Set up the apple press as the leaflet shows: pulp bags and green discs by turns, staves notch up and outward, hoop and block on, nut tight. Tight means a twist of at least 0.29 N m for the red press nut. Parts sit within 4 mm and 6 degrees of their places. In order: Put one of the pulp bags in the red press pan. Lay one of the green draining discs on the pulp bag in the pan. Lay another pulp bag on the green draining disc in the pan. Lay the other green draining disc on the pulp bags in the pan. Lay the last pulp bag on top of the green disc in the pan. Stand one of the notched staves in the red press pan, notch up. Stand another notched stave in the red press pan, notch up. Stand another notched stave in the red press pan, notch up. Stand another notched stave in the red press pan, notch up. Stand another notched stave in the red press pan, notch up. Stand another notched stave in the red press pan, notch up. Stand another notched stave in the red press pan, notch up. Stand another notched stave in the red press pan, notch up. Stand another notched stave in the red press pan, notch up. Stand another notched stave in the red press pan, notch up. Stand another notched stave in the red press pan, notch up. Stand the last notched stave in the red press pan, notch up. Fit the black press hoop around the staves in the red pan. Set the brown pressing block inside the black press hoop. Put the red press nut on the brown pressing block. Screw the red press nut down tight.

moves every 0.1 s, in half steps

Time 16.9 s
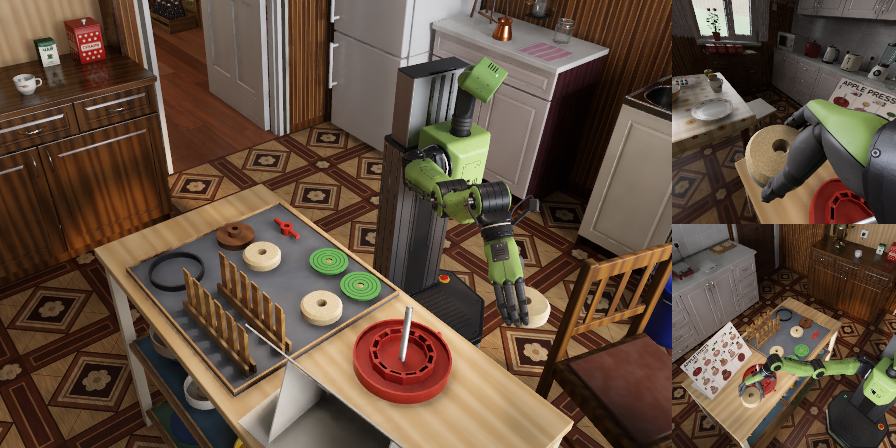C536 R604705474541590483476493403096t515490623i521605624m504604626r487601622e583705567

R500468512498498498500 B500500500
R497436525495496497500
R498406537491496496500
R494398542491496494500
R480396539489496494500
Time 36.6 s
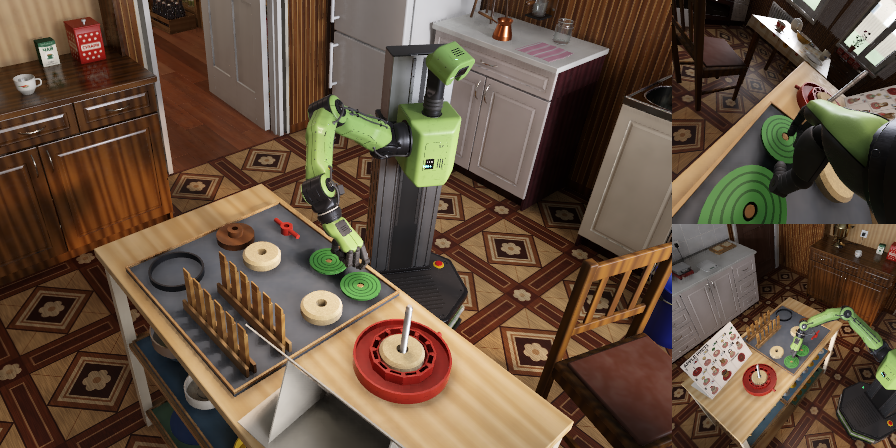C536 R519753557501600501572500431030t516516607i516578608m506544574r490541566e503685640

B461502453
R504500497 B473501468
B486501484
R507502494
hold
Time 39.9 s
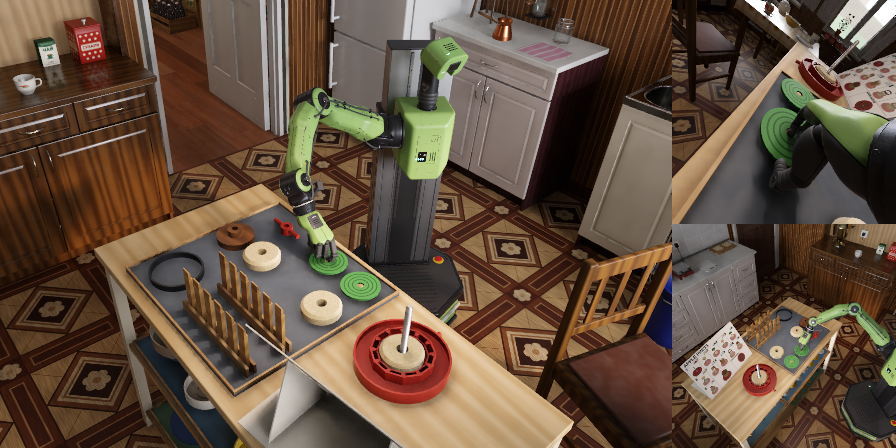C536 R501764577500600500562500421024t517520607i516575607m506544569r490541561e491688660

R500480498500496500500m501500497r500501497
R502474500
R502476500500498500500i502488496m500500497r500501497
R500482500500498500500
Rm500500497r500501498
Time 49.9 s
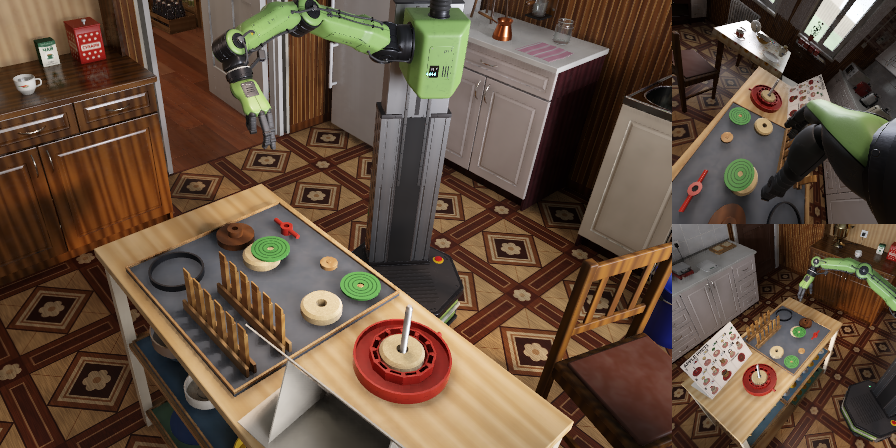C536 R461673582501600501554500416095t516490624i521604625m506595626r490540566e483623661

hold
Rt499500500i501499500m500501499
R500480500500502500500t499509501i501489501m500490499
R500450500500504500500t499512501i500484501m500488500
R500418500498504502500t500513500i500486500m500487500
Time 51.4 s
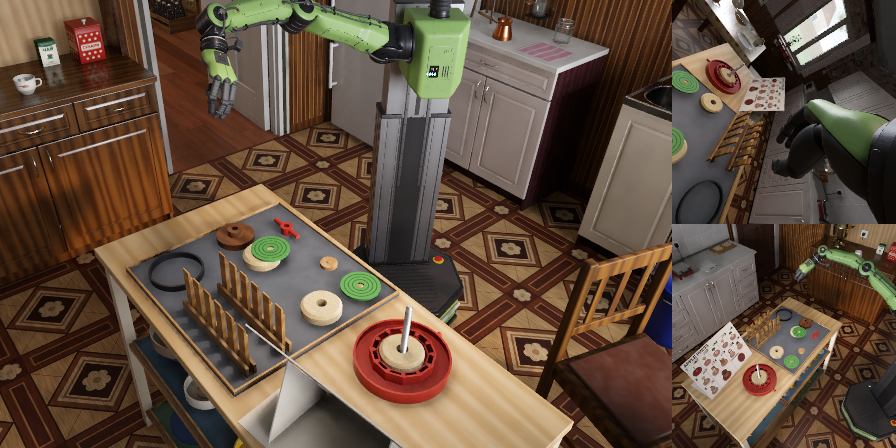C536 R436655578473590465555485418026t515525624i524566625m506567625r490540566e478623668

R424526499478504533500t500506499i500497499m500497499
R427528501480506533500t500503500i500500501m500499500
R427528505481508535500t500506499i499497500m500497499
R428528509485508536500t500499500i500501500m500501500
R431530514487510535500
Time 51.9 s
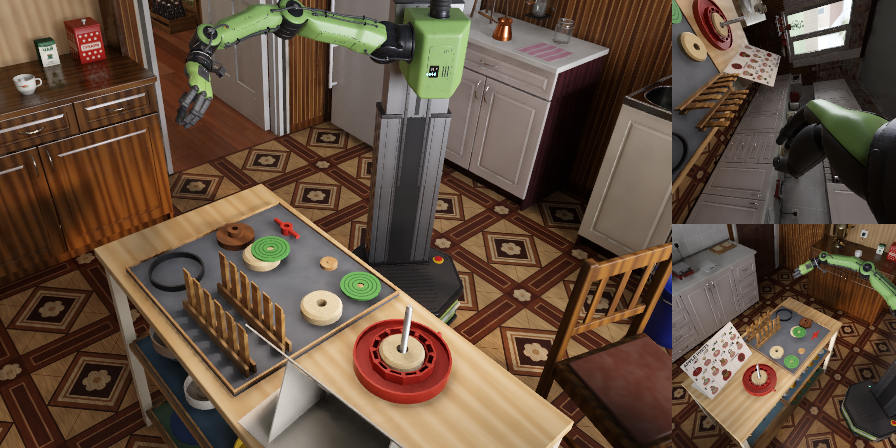C536 R413662578444567451556487418018t515530624i523563625m506564624r490540566e472629674

R432530518489512537500t500498501m500502501
R435532522491514537500
R438534525495514536500
R443534528497516535500
R445534532500518537500
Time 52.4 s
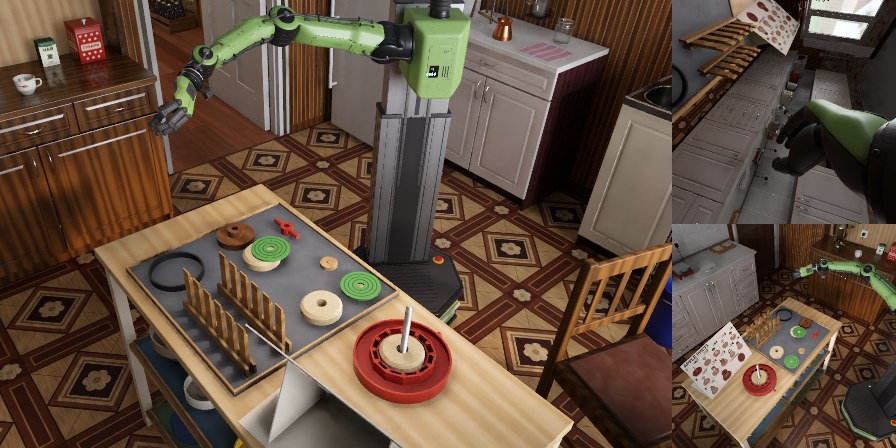C536 R396669584421542456548498412022t515528625i524565625m506566625r490540566e467637681

R450538535503518536500
R453540540505520534500
R454542546507520531500
R458546552508524531500
R463554559510526529500
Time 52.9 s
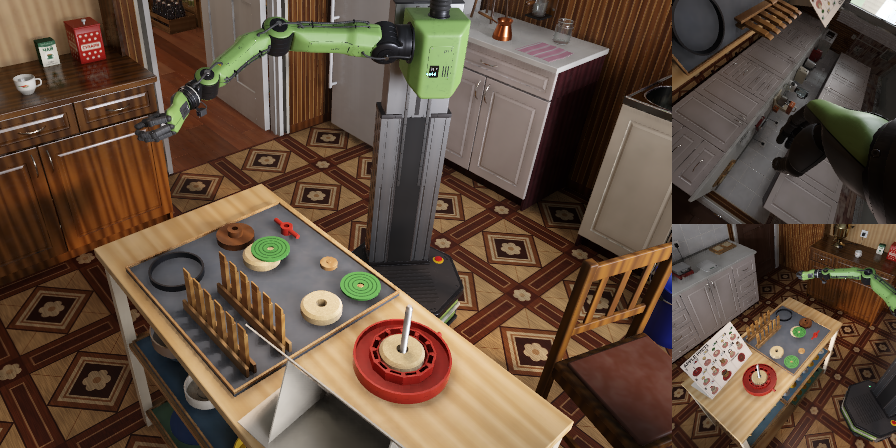C536 R383678595406519471532513406022t515528625i524565625m506566625r490540566e463648688

R473562559514526526500
R481570557517528521500
R496578552520528518500
R511584541526526515500
R527586529531522510500
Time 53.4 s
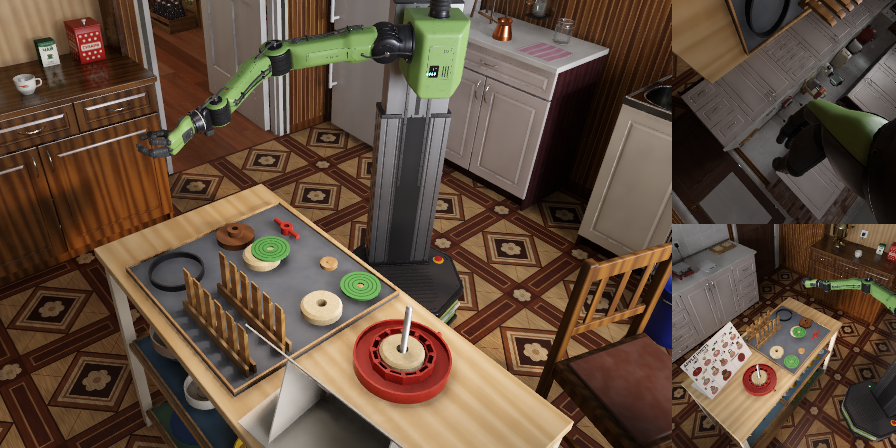C536 R379698611400501499502534406022t515528625i524565625m506566625r490540566e462668695

R541584520533520503500
R553580511535518501500
R564576503536514497500
R572570493538508494500
R579564486539504490500
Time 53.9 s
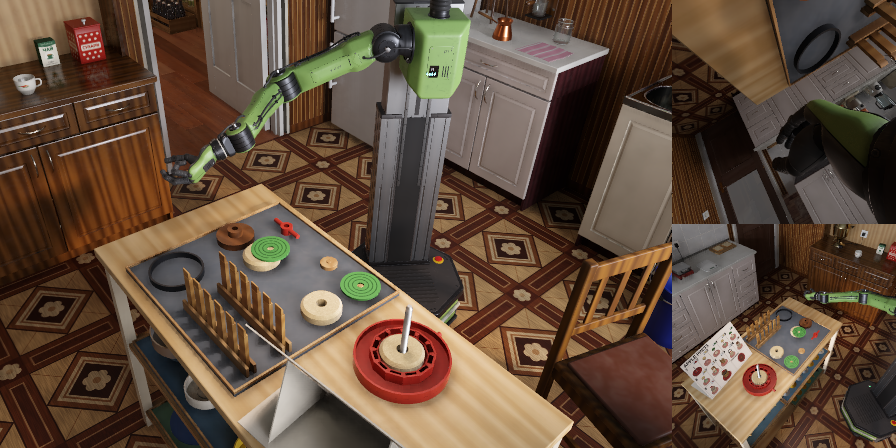C536 R393719614401499512490561422022t515528625i524565625m506566625r490540566e469689692

R586558480538502488500
R589550475536498486500
R592540471536494486500
R593532468534490485500
R595526466534488485500
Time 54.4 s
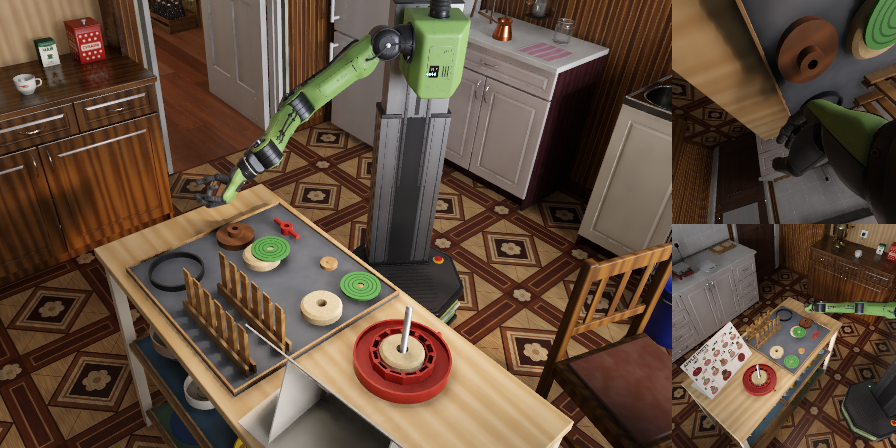C536 R416731607401508510501584446022t515528625i524565625m506566625r490540566e479703683

R597520464531484483500
R598512461529482484500
R598506461529480484500
R598500461527478484500
R597494464525476484500
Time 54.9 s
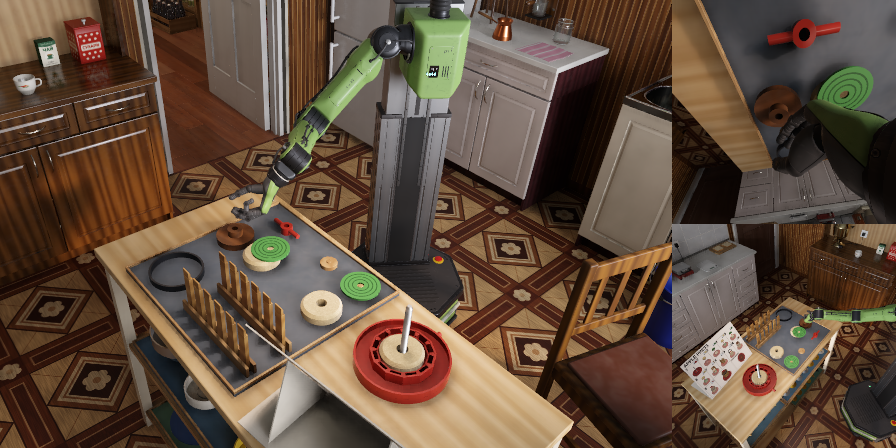C536 R440735598402520498519593470022t515528625i524565625m506566625r490540566e491710672

R595490466525476484500
R593486466523474485500
R593482466521472485500
R592480469521472485500
R590486471519470486500
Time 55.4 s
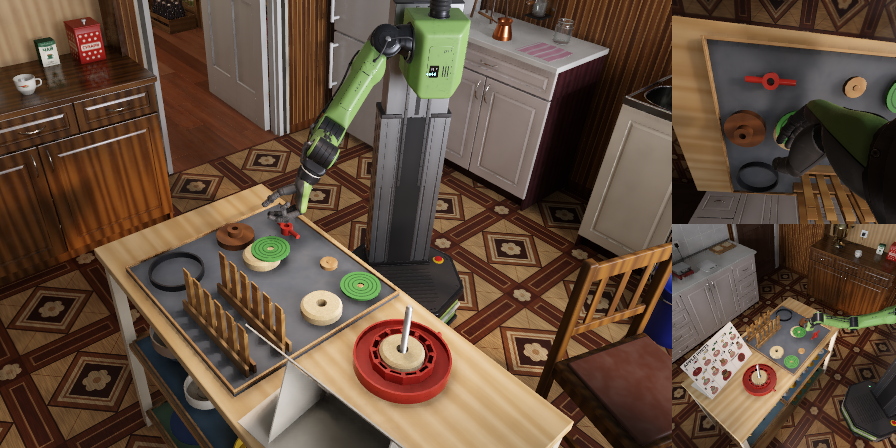C536 R467732587410537479538593500022t515528625i524565625m506566625r490540566e504713661

R586500474518470486500
R567534480514474489500
R540576488509482494500
R516596497504490497500
R505588503502494498500
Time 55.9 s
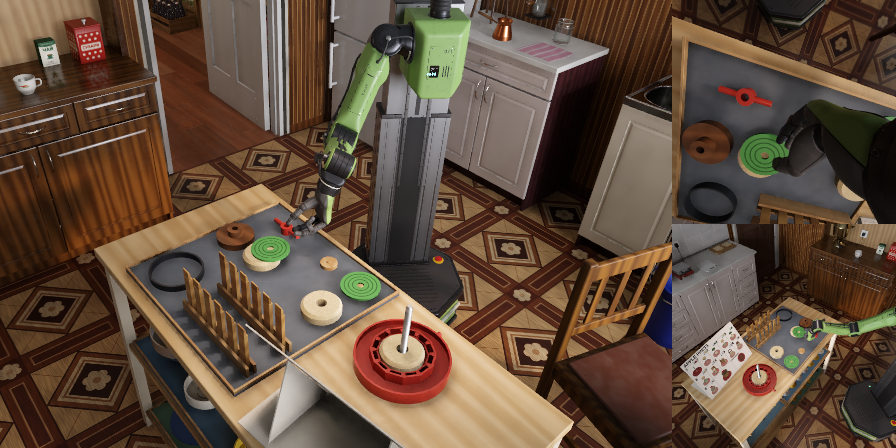C536 R482742582418547466543588518022t515528625i524565625m506566625r490540566e513717659

R503564504
R503540504
R503522504
hold
hold
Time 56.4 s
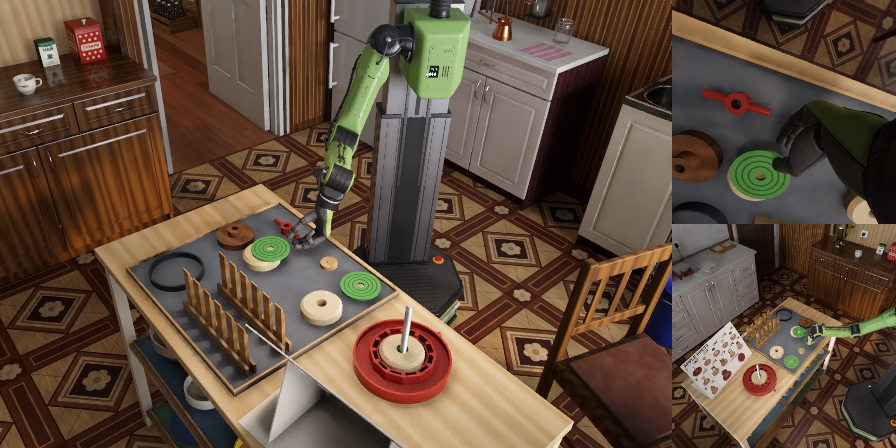C536 R482754583419547465544588519022t515528625i524565625m506566625r490540566e514720662

R502498498
hold
hold
R498502498
R486508493
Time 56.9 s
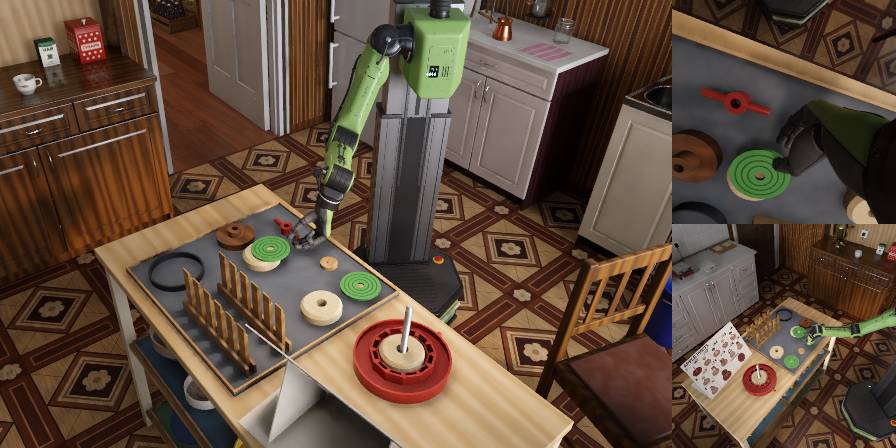C536 R482755583419547465544588519022t515528625i524565625m506566625r490540566e514720662

R473514487
R470510486500502502500
R475504487500504500500
R486500491
R495500497
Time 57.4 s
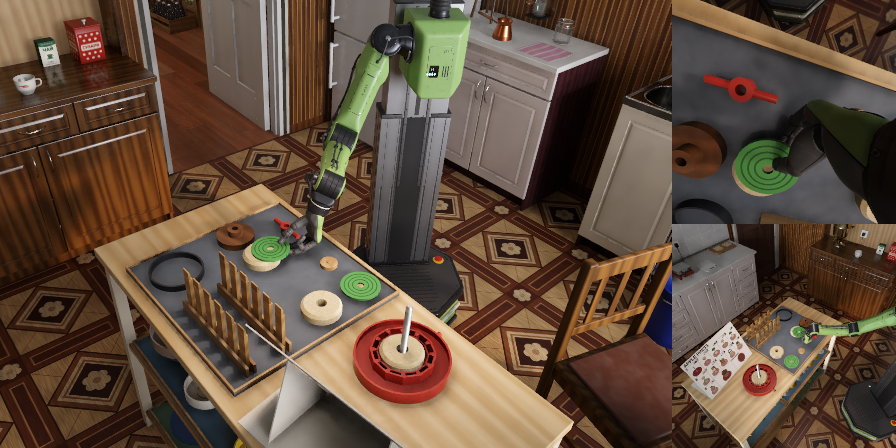C536 R476757580418547467544588518022t515528625i524565625m506566625r490540566e513717659

hold
Rt500505500i500497500m500496500
Rt500506500i500496500m500495500
Rt500506500i500496500m500495500
Rt500505500i500496500m500495500
Rt500505500i500496500m500495500
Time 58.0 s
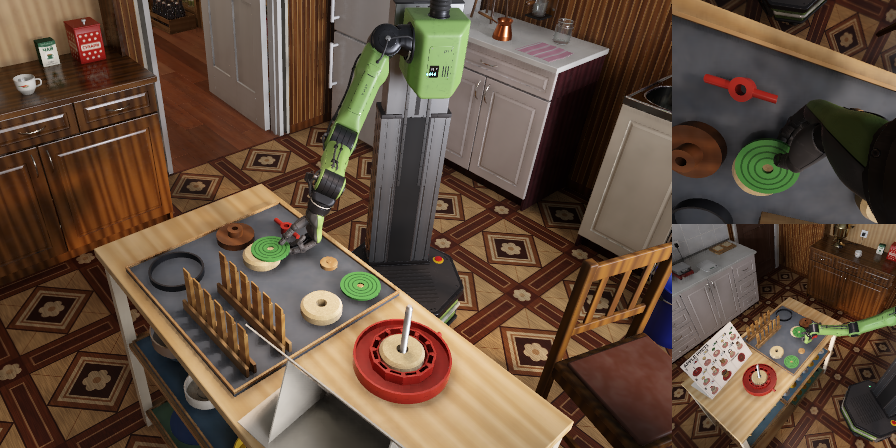C536 R476756580418547467544588518011t515535625i524560625m506560626r490540566e513717658

Rt500505500i500496500m500495500
Rt500505499i500496500m500494499
Rt500502499i499500500m500498499
Rt501512496i499496498m500495497r500500499
Rt502523491i498491496m499490495r500500497
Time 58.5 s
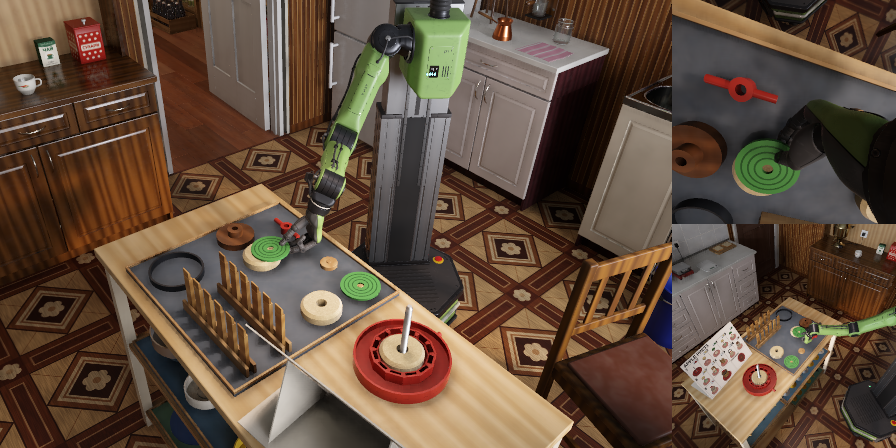C536 R476756580418547467544588518004t515538624i523557625m506557626r490540565e513717659

R500498500t503529487i498487495m499486493
R502490500t503527487r500500497
R504480501500502500500r500500497
R506466501t503526488i497487495m499486492
R506456499500504500500r500501497
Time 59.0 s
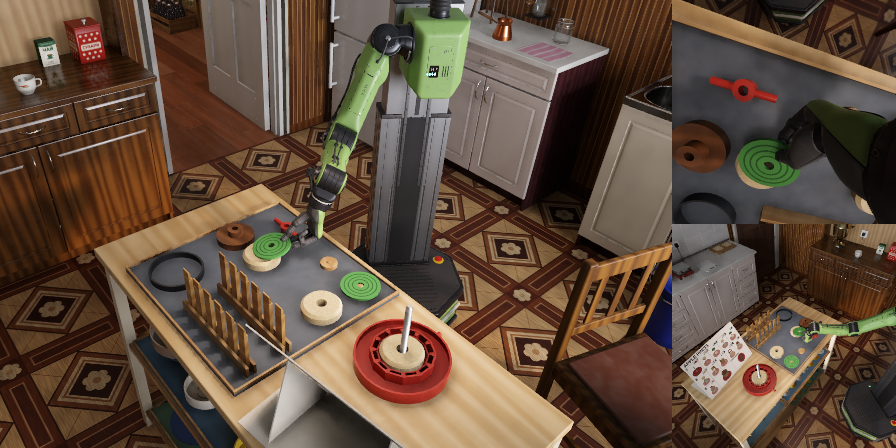C536 R476753580418547468544588518001t515540624i524556625m506556625r490540561e513716658

R504460499
R504472501m499488494r500501497
R502486502500502500500
hold
Rm501489495r500501499
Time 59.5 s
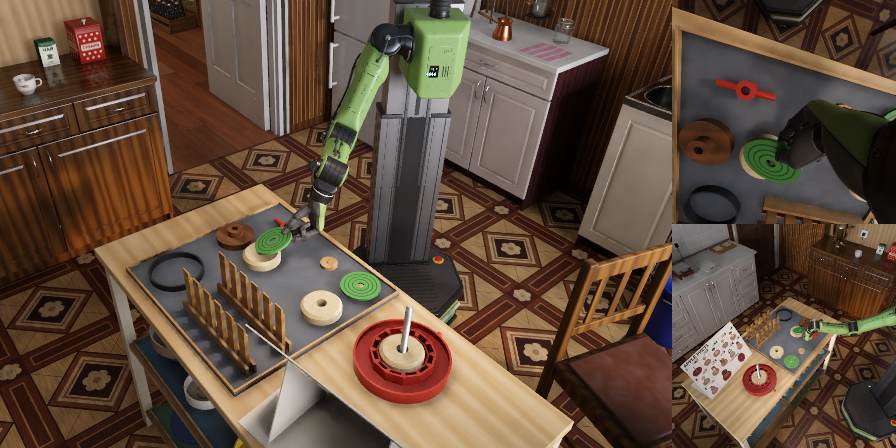C536 R477746580417547469544588516000t515540624i523556625m504554624r490542557e513715657

hold
hold
R501480487500494500500
R500458471500488500500
R501438457500484500500
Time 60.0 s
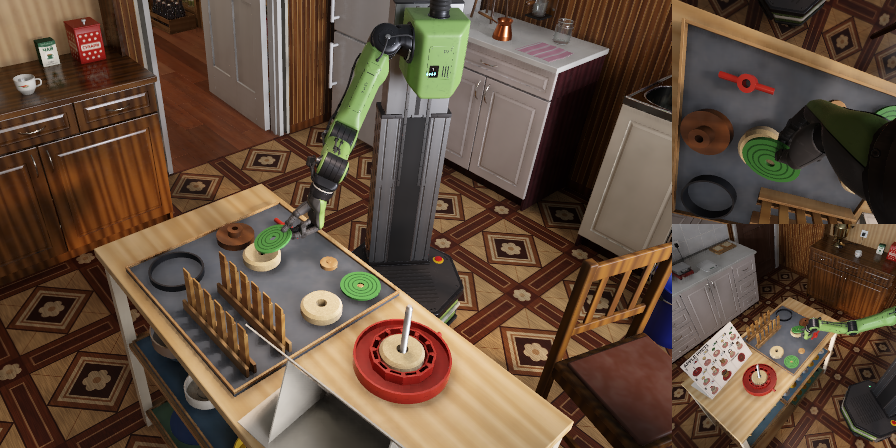C536 R477741576419547465543588519000t516540624i523556625m507554624r490542556e513713655

R502426453500482500500
R504416452500480500500
R501416457500480500500
R502414459500478502500
R502416461498478502500
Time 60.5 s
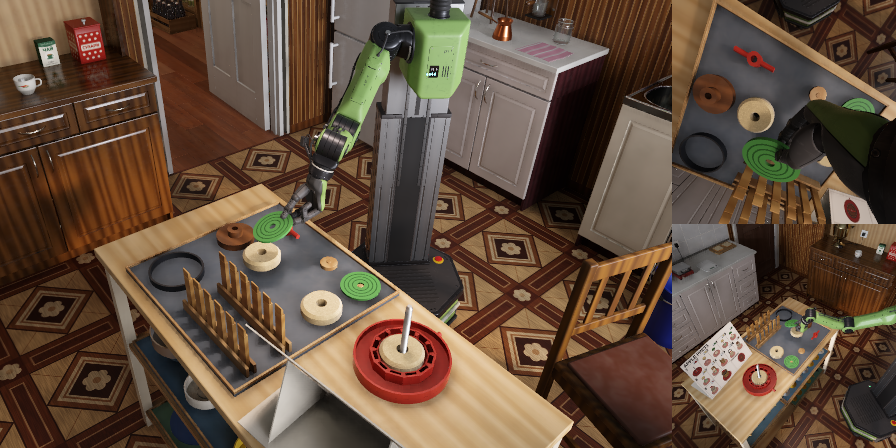C536 R478719564427547450539588527000t516540624i523556625m507554624r490542556e514701644

R504430469498482500500
R504448479500488500500
R502472491500494500500
R500490498
Rt501527487m499490495r500501499
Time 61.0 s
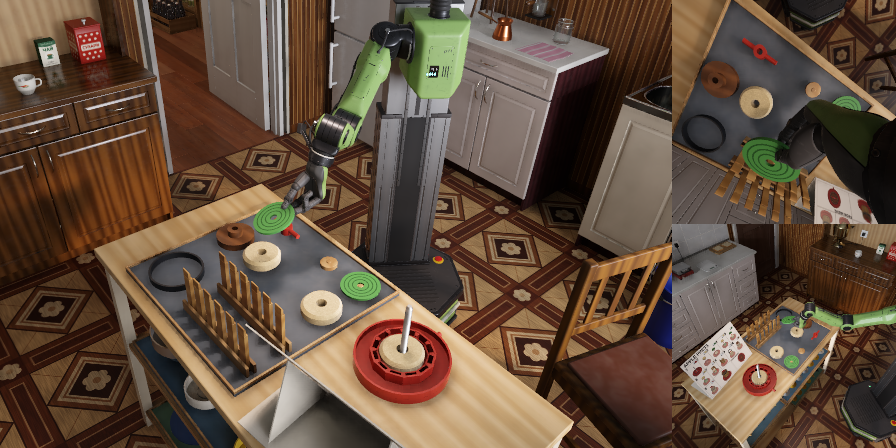C536 R479710559431547445536588529000t516540624i523556625m507554624r490543556e515695639

hold
B501500502
B507500510
R500500500 B519500525
R505502495 B534501539
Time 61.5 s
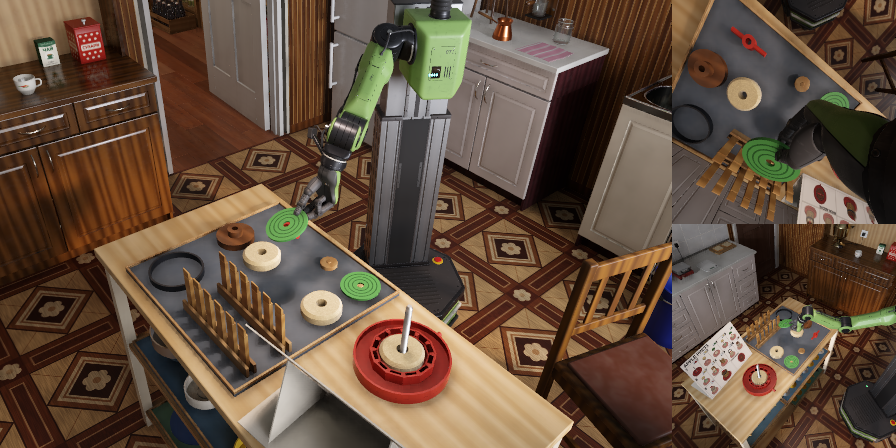C536 R487709552434546441535589530000t515540624i523556625m507555624r490543555e520695633

B545501546
B552502555
R502502498 B554502560
R503498504 B552502559
B546501552
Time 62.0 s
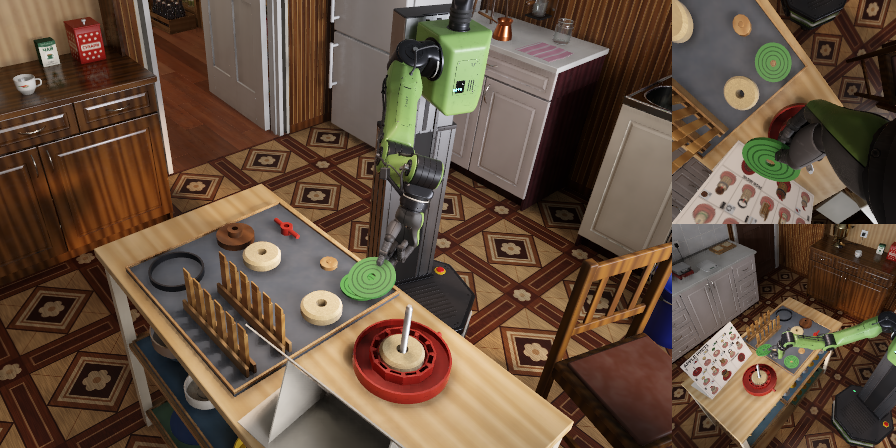C536 R540710505449547427527588538000t515540624i523556625m507555624r490543555e548695595

B535500541
B522499525
R493494506
R491492508
hold
